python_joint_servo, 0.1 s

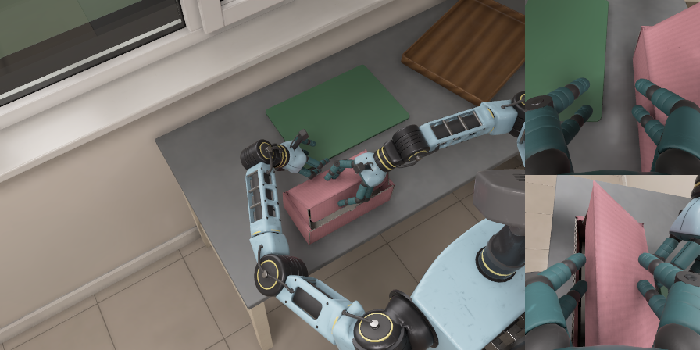R joints 73 48 -80 125 -110 48 -97, 438 12 912, 30 67 -69, 95 -17 24, 57, tips 19 -37 131, 19 37 131, -19 39 131, -19 -39 131. L joints 61 15 -50 58 -85 78 -158, 573 -15 873, -8 -76 -64, -99 10 0, 50, tips 18 33 131, 19 -33 131, -19 -33 131, -19 33 131. Torso joints 616. Base. Camera 4 474 2031, 45 -25 -86, -58 -82 -6
right.servo_j([1.274, 0.839, -1.403, 2.176, -1.925, 0.834, -1.694])
right.gripper.move(0.057)
right.move_thumb(0.019, -0.037, 0.131)
right.move_index(0.019, 0.037, 0.131)
right.move_middle(-0.019, 0.039, 0.131)
right.move_ring(-0.019, -0.039, 0.131)
left.servo_j([1.058, 0.258, -0.864, 1.014, -1.486, 1.358, -2.752])
left.gripper.move(0.050)
left.move_thumb(0.018, 0.033, 0.131)
left.move_index(0.019, -0.033, 0.131)
left.move_middle(-0.019, -0.033, 0.131)
left.move_ring(-0.019, 0.033, 0.131)
torso.move(0.616)
base.move(0.000, 0.000, 0.000)

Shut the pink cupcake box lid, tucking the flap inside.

right.servo_j([1.278, 0.850, -1.445, 2.228, -2.010, 0.820, -1.626])
right.gripper.move(0.058)
right.move_middle(-0.019, 0.034, 0.130)
right.move_ring(-0.019, -0.031, 0.131)
left.servo_j([1.062, 0.318, -0.837, 1.049, -1.468, 1.379, -2.743])
left.move_index(0.019, -0.033, 0.130)
left.move_ring(-0.019, 0.033, 0.130)
